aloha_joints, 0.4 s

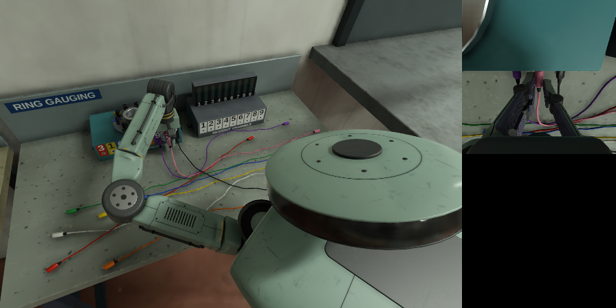R joints -35 105 76 96 -107 -101 -34, 710 -133 57, 0 0 -100, -51 -86 0, 13. Torso joints 584. Base. Camera 168 288 792, 34 -55 -76, -80 -60 8
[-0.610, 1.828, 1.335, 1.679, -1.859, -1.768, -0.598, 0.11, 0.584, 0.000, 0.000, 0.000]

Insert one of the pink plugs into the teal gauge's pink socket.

[-0.589, 1.827, 1.342, 1.645, -1.850, -1.771, -0.585, 0.00, 0.584, 0.000, 0.000, 0.000]
